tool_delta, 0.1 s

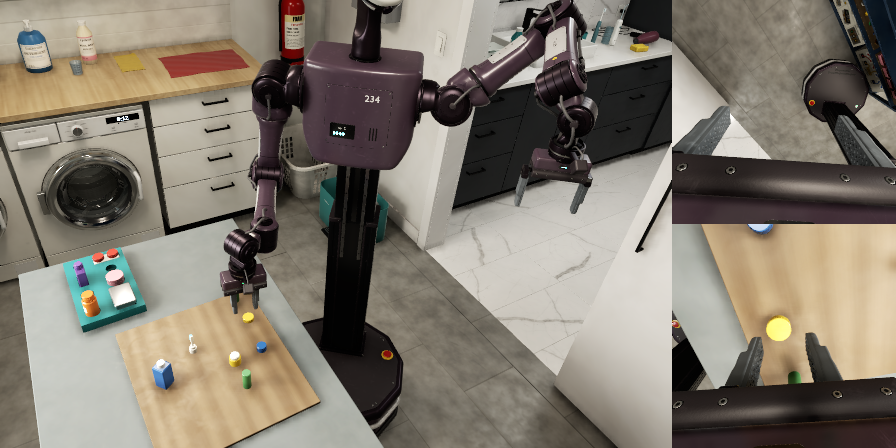R -186 1028 987, -1 100 0, -93 -1 -38, 44. L 499 634 955, 0 100 0, -99 0 16, 110. Base. Camera 1085, 3 60 80, 100 -5 0

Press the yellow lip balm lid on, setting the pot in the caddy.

R505494513500500500500 L500500500 B500500500
